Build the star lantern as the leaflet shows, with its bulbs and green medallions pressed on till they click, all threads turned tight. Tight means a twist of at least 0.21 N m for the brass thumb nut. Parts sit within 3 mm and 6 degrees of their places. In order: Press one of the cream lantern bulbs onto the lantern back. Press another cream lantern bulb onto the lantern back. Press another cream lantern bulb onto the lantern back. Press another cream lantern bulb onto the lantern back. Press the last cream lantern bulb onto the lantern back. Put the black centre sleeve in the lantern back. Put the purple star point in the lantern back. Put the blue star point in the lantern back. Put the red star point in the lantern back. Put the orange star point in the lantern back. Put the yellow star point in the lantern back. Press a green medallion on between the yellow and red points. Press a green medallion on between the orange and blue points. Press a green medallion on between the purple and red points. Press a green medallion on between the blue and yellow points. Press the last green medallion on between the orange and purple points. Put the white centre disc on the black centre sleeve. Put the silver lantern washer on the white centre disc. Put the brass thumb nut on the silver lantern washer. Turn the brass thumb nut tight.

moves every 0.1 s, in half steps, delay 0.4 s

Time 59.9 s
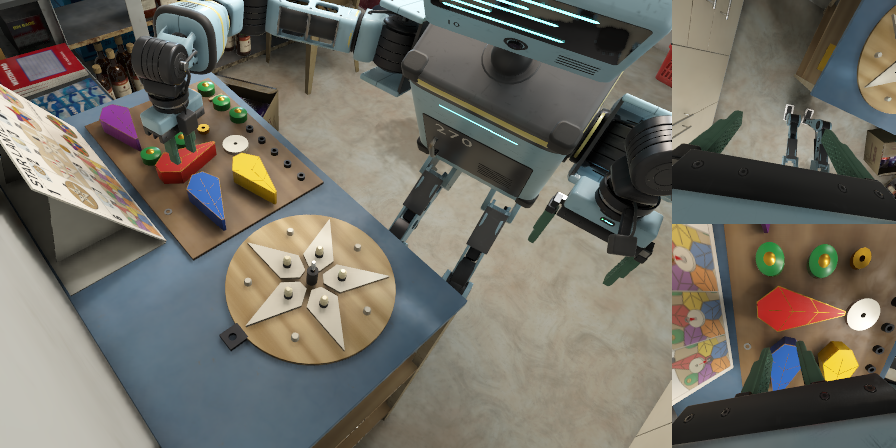C552 R435673424500600500554500584034e464628495 L602638348499600499420500560110e675607334

R407504579501518502500
R414508571501516502500
R433520554501510502500
R456532534501506502500
R478534515
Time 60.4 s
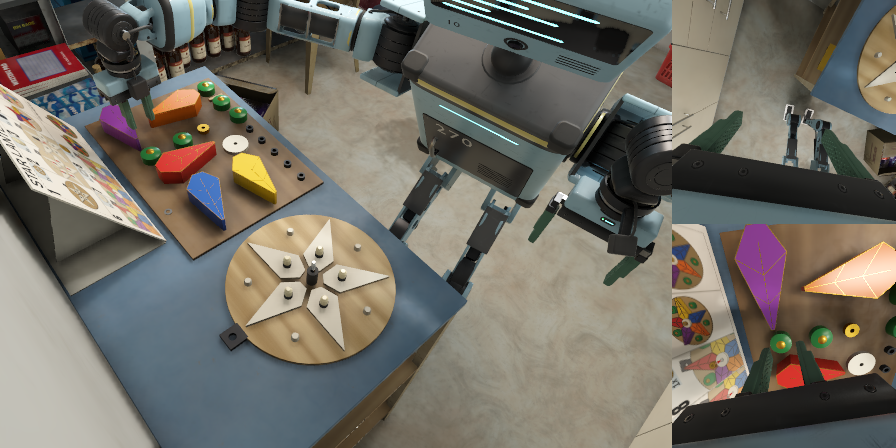C552 R408672447501600499568500574034e464629498 L602638348499600499420500560110e675607334

R493528503
R499520498
R499512498
hold
hold
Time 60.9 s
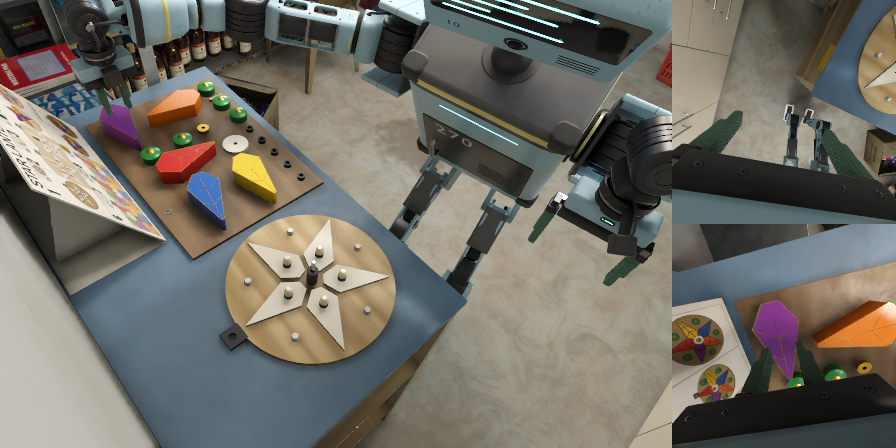C552 R392678460500600500574500567034e463630490 L602638348499600499420500560110e675607334

hold
R500500500500500500540
R500500500500502500540
R500500500500500500537
R500500500500500500500
hold
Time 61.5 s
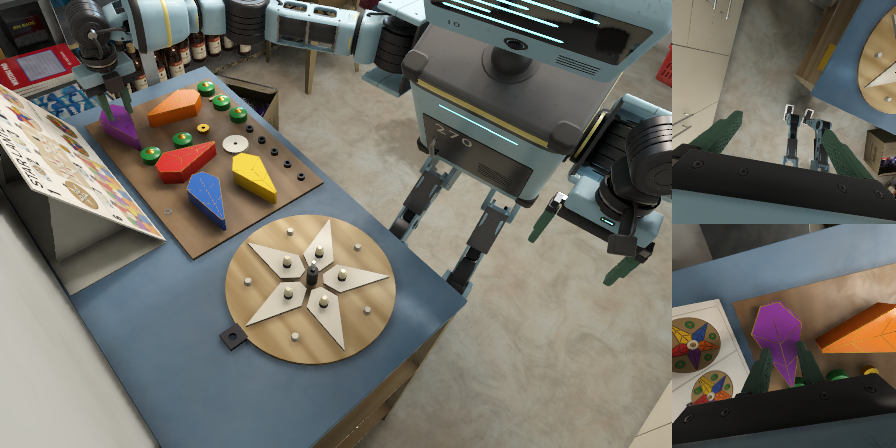C552 R392681460500600500574500567034e463631490 L602638348499600499420500560110e675607334

hold
R499506498
R498520496
R497534495
R496540495
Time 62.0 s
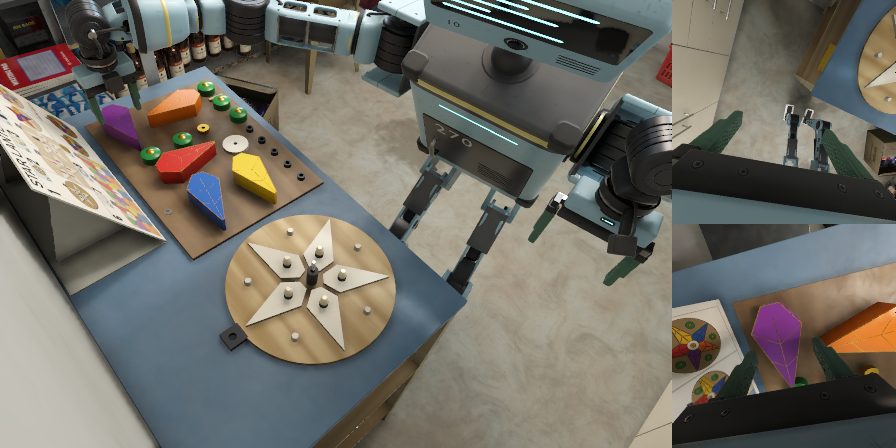C552 R392681460500600500574500567076e463631490 L602638348499600499420500560110e675607334

R496536497
R500520500
R500506500
hold
hold
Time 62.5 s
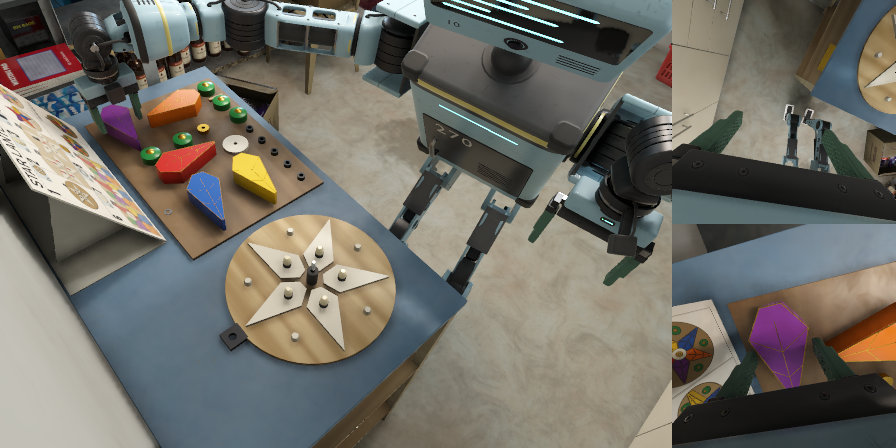C552 R391688459500600500574500567076e463634489 L602638348499600499420500560110e675607334

hold
R500500500500500500460
R500500500500500500460
R500500500500500500460
R500500500500500500490
R500496500500500500490
R500482500500500500490
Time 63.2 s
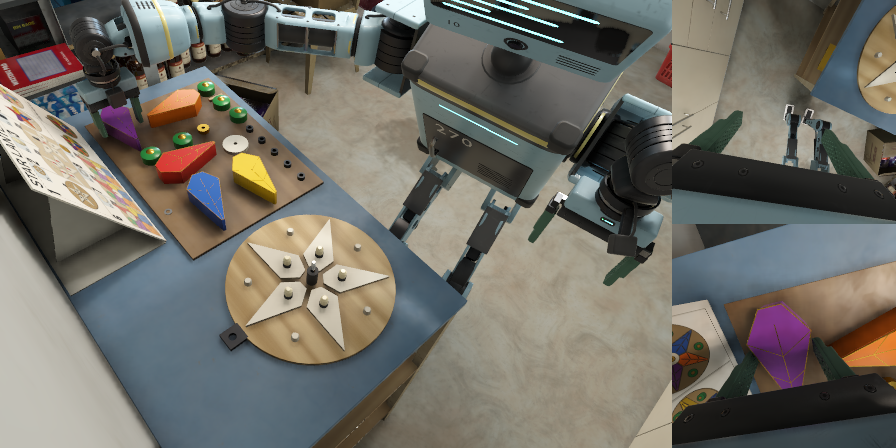C552 R391690459500600500574500567072e463635489 L602638348499600499420500560110e675607334

R502464499
R506446495
R517440485500502500500
R540450463500504500500
R562468440502504499500e505484535 Le500500500
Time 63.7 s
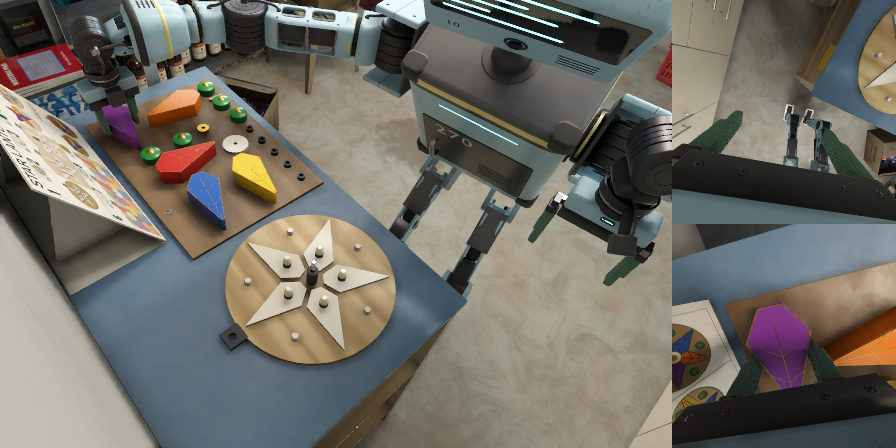C552 R391689459500600500574500567058e463634489 L602638348499600499420500560110e675607334

R582482421501506497500
R595488411499508498500
R598492408499508498500
R600492407499506498500
R599492405499506498500
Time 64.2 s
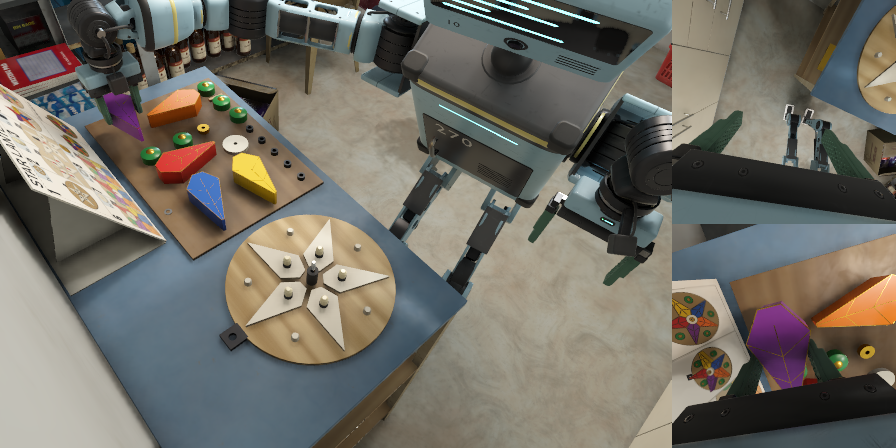C552 R400676451499600500576500565058e463629494 L602638348499600499420500560110e675607334

R599492405499508498500e497488466 Le500500500
R601492404499508498500e497486457
R600492407500508500500e498488448
R600492407500508500500e499490436
R600492407499506498500e503484430
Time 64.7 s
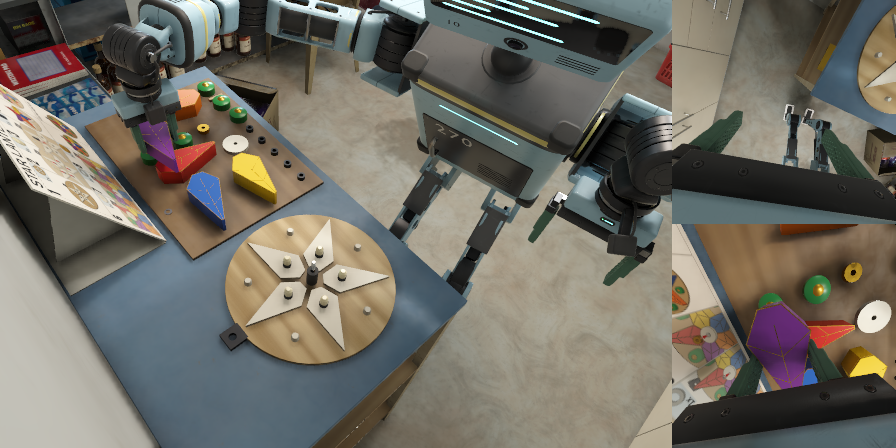C552 R426673428499600500580500560058e463629494 L602638348499600499420500560110e675607334

R600492407499506498500
R600492407499508498500
R599492409500508500500
R598492408500508500500
R600490407500506500500e533484401
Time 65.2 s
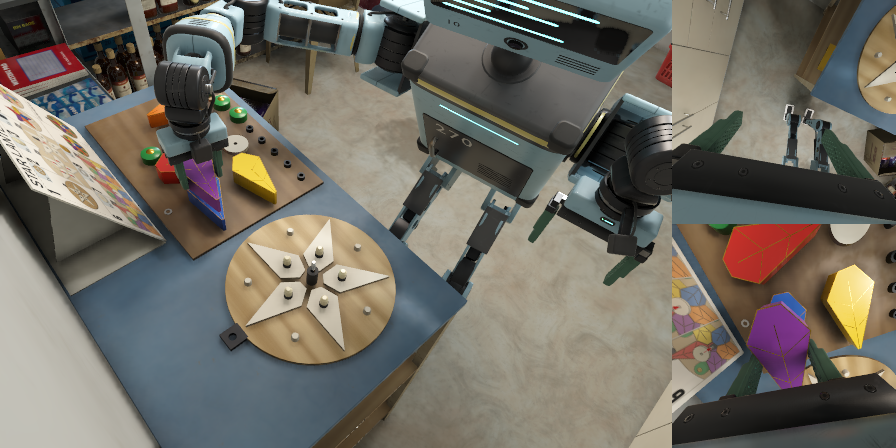C552 R453671403500600500584500554058e463625479 L602638348499600499420500560110e675607334

R601492408500506500500e541480403
R599492409498508501500
R599492409497508499500
R598490408499506498500
R593496412500506500500
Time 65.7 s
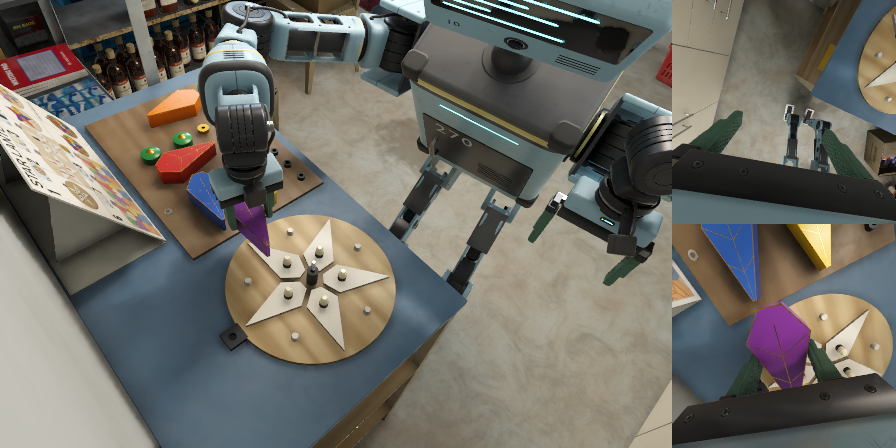C552 R479669378500600500587500548058e469622454 L602638348500600499420500560110e675607334

R583508423498506501500
R563522442498504501500
R535540466
R516550486500502500500
R503544496
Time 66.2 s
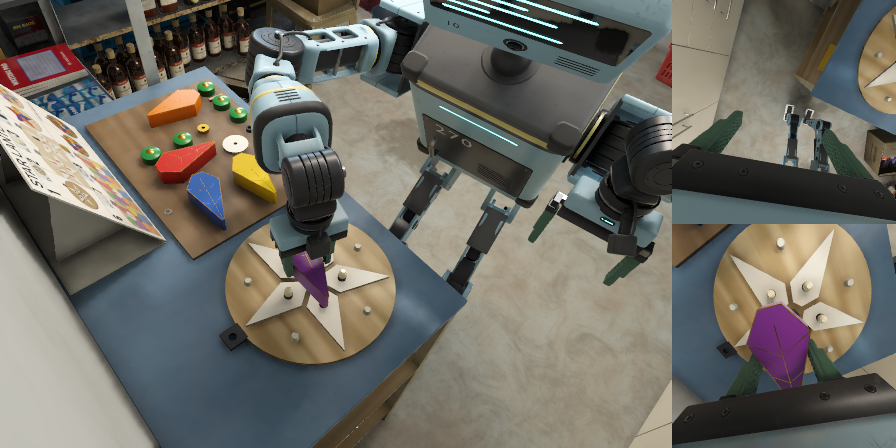C552 R506667354500600501591499542058e485619428 L602638348499600499420500560110e675608334

R500528500
R498514501
R500506500
R500502500
hold
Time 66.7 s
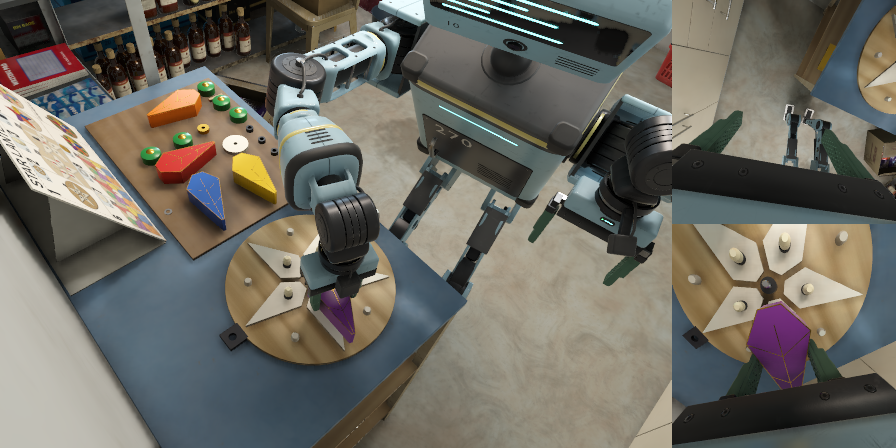C552 R515677346500600500592500540058e493624419 L602638348499600499420500560110e675608334

hold
R498510501498500501500
R496520502
R496530502
R497534504
R500532504
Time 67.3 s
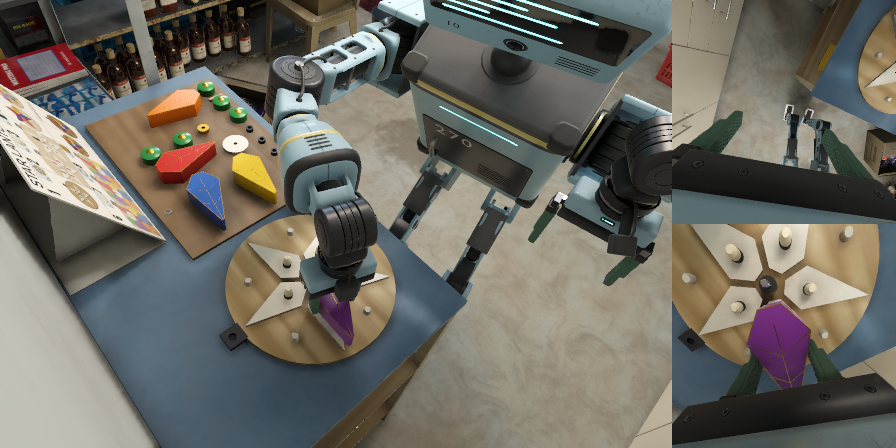C552 R515679346500600500592500540058e493625419 L602638348499600499420500560110e675608334

R499522503
R499512503
hold
hold
hold
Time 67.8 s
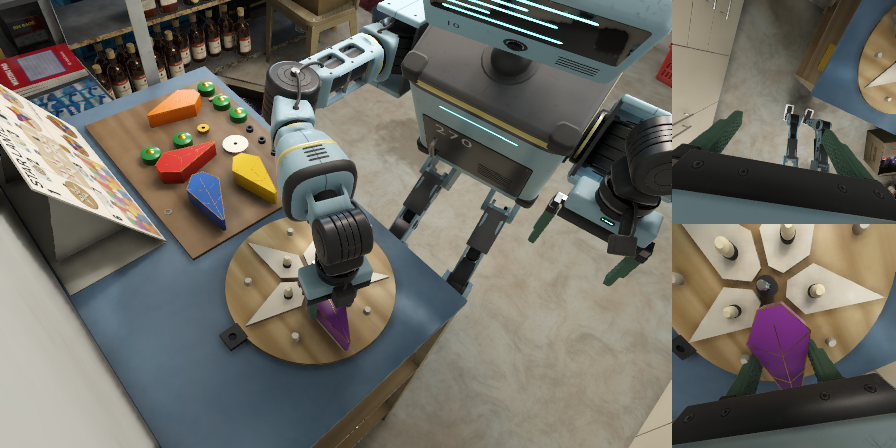C552 R515686346500600499592500540058e491629420 L602638348499600499420500560110e675608334

R497500499500502500500
R497502499
R500504500
R500508500
R500510500
R500512500
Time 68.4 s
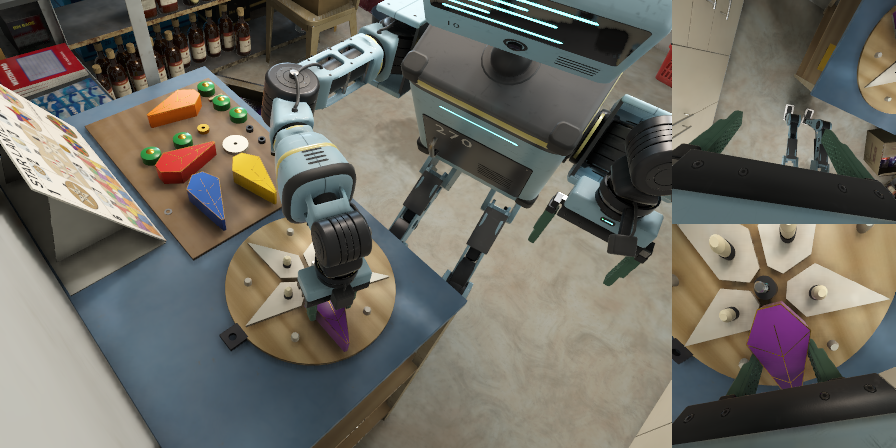C552 R514688347500600499592500540058e491630420 L602638348499600499420500560110e675608334

R500508500
hold
hold
R500504500500500500518
hold
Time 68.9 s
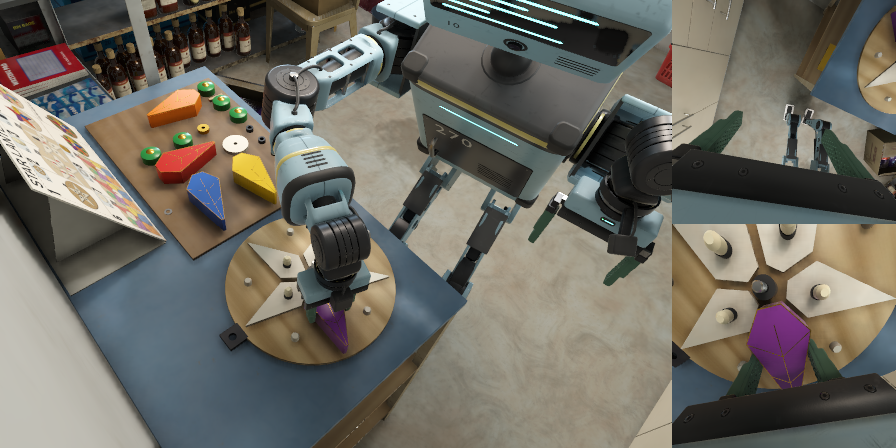C552 R514690347500600499592500539058e491631420 L602638348499600499420500560110e675608334

hold
hold
R500490500
R500476500
R500456500
R500438500e504462503
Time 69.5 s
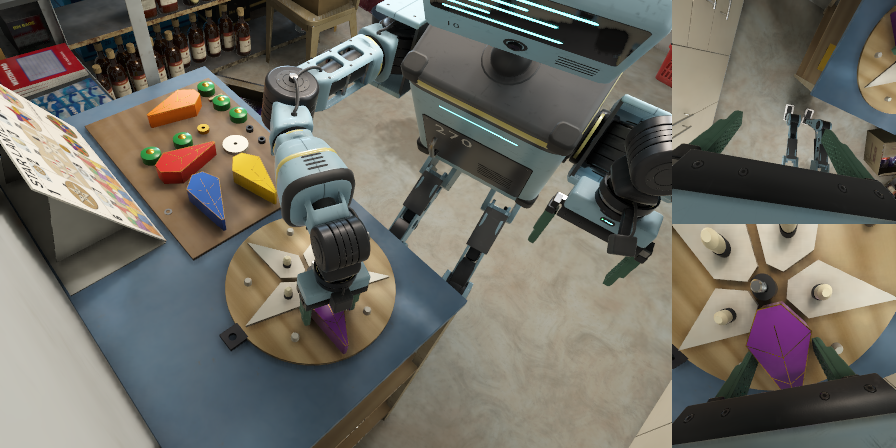C552 R514691347500600499592500539076e491631420 L602638348499600499420500560110e675608334

R492434506
R482446517500498500500
R464466537
R444480555500496500500
R430492566500494500500
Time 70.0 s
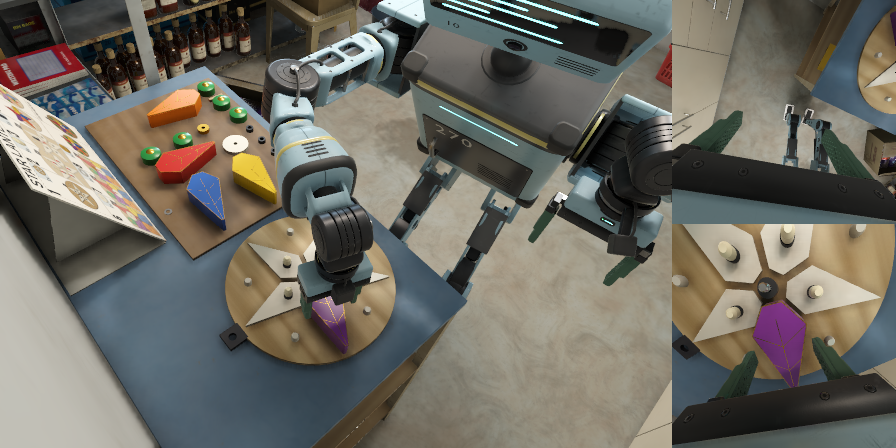C552 R514682347500600499592500539076e491627421 L602638348499600499420500560110e675608334

R423500572
R424504573502496499500
R424506573502494499500
R424504573502494499500e460504579
R422504574502496499500e465502581
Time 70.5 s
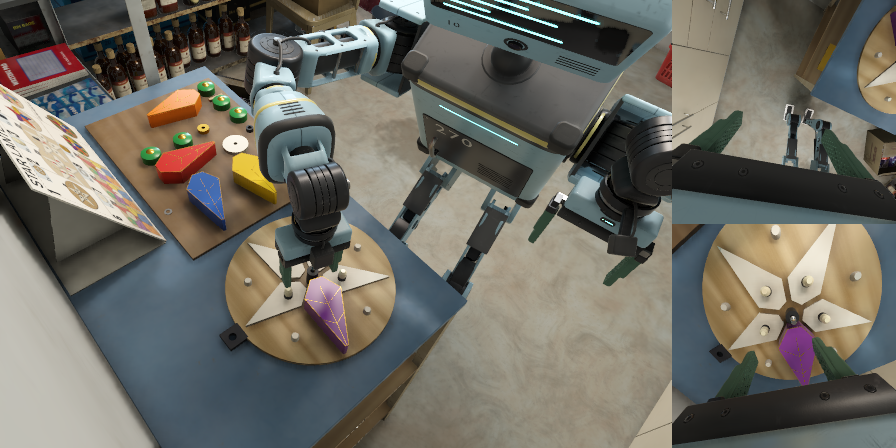C552 R503673358500600499591501542076e481622432 L602638348499600499420500560110e675607334

R424504573500496500500e470502578
R424504573500494500500
R424502573500494500500
R424504573502496499500
R424504573503496501500
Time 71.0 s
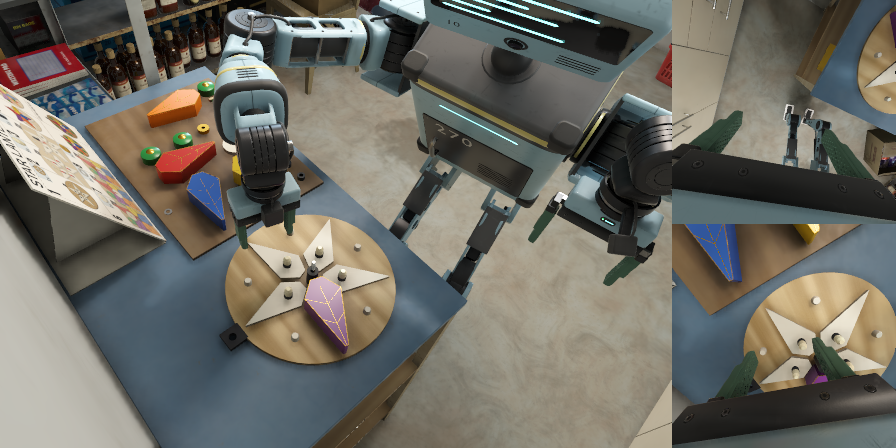C552 R482674377500600499589500546076e469623453 L602638348499600499420500560110e675607334

R426506572501494502500
R435510564
R449514551500498500500
R468518531
R486522513e498502510
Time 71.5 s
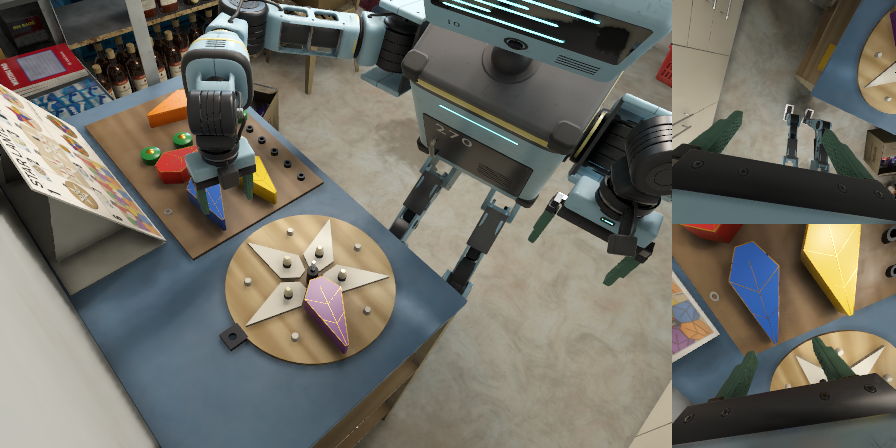C552 R462675397500600500586500550076e463626474 L602638348499600499420500560110e675607334

R496520502
R499512498
R500508500
hold
hold
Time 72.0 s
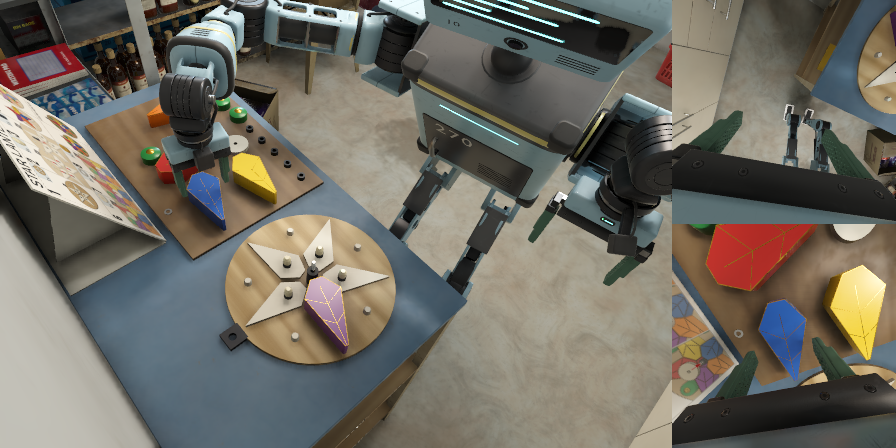C552 R450679408500600499585500552076e463629484 L602638348499600499420500560110e675607334

hold
R504516503
R506532504
R506542504
R503538501
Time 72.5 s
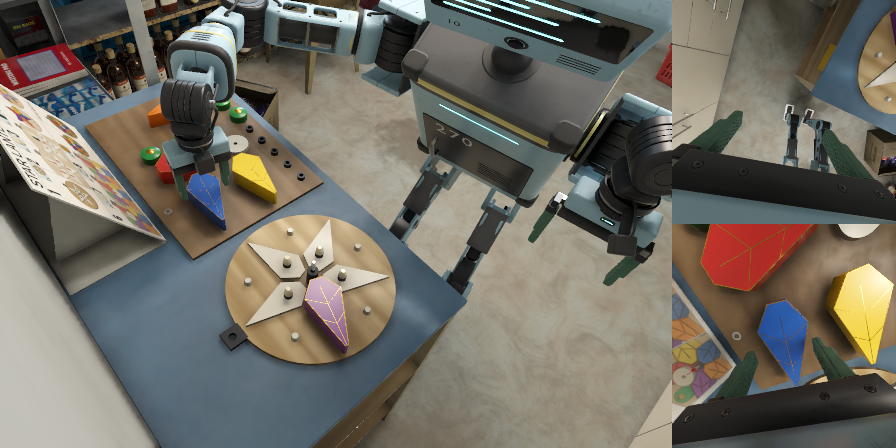C552 R450681408500600499585500552076e463629484 L602638348499600499420500560110e675607334

R500524500
R499508498
R500502500
hold
hold
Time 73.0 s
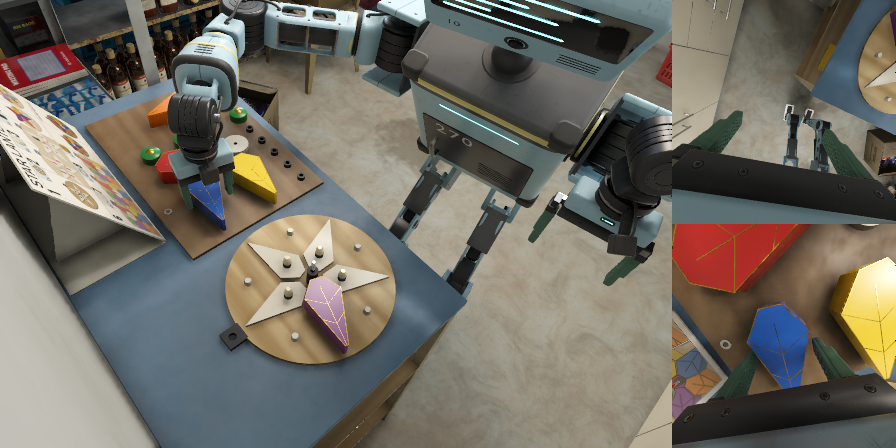C552 R451690408500600500585500552076e462632485 L602638348499600499420500560110e675607334

hold
R500500500500500500460
R500500500500500500460
R500500500500500500460
R500500500500500500460
R500500500500500500490
R500500500500500500490
